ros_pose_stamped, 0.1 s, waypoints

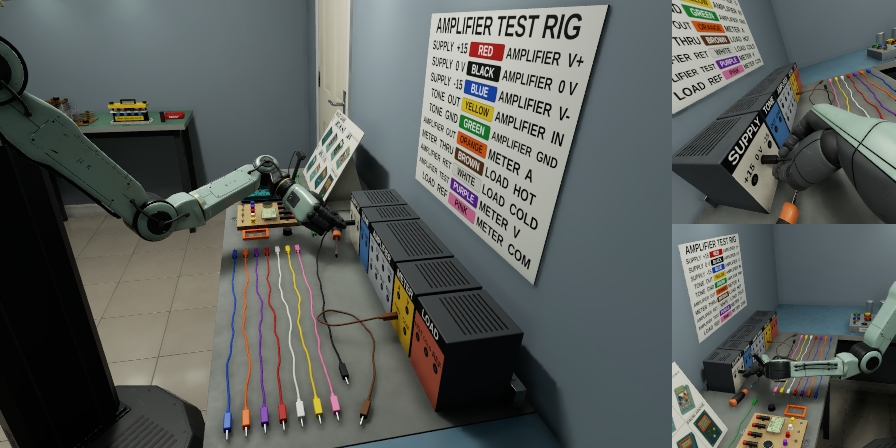R 452 566 81, 66 49 -57, 60 -80 0, 3, tips 19 40 148, 21 73 150, 8 52 88, -13 48 79. Base. Camera 944 -333 576, -44 78 -44, 87 49 1
pose: {position: {x: 0.4521, y: 0.5657, z: 0.0812}, orientation: {x: -0.841, y: -0.280, z: -0.438, w: 0.146}}
gripper: {position: 0.0033}
thumb: {thumb_x: 0.0189, thumb_y: 0.0404, thumb_z: 0.1483}
index: {index_x: 0.0211, index_y: 0.0733, index_z: 0.1499}
middle: {middle_x: 0.0076, middle_y: 0.0525, middle_z: 0.0881}
ring: {ring_x: -0.0133, ring_y: 0.0484, ring_z: 0.0794}
base: {forward: 0.0000, left: 0.0000, turn_left: 0.000}

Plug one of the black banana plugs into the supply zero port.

pose: {position: {x: 0.4502, y: 0.5643, z: 0.0838}, orientation: {x: -0.843, y: -0.282, z: -0.434, w: 0.145}}
gripper: {position: 0.0089}
thumb: {thumb_x: 0.0195, thumb_y: 0.0364, thumb_z: 0.1485}
index: {index_x: 0.0210, index_y: 0.0742, index_z: 0.1498}
middle: {middle_x: 0.0078, middle_y: 0.0523, middle_z: 0.0890}
ring: {ring_x: -0.0133, ring_y: 0.0485, ring_z: 0.0797}
base: {forward: -0.0006, left: 0.0000, turn_left: 0.001}
